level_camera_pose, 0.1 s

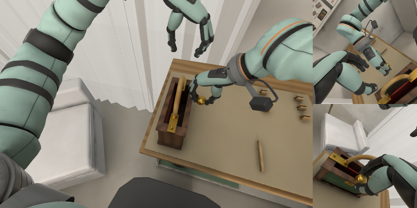R 111 316 233, 1 100 0, -85 0 52, 18, tips 13 23 105, 20 53 105, 6 54 105. L 58 189 279, 0 100 0, -96 0 29, 40, tips 12 -13 104, 20 -65 105, 5 -66 105. Base. Head 16 47. Camera 539, -3 82 57, 100 4 0
R528579308501600500415500552018t500500500i500500500m500500500 L514547320500600500404500529040t500500500i500500500m500500500 B500500500 E500500

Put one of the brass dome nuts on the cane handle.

R517577301500600500408500540004t501511497i499495499m500495498 Lm500500499
